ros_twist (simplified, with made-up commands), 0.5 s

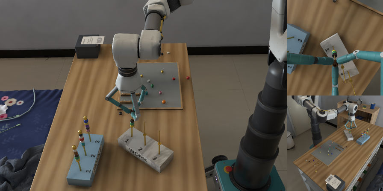R 549 57 942, 0 0 -100, -97 25 0, 8, tips 0 -10 167, 9 5 167, -10 5 167. Base. Camera 552 836 1729, -4 -75 -66, -100 9 -4

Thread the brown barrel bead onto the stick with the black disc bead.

twist: {linear: {x: 0.000, y: 0.000, z: -0.024}, angular: {x: 0.00, y: 0.00, z: 0.00}}
gripper: {position: 0.000}
thumb: {thumb_x: 0.000, thumb_y: 0.000, thumb_z: 0.000}
index: {index_x: 0.000, index_y: 0.000, index_z: 0.000}
middle: {middle_x: 0.000, middle_y: 0.000, middle_z: 0.000}
cmd_vel: {linear: {x: 0.000, y: 0.000}, angular: {z: 0.000}}
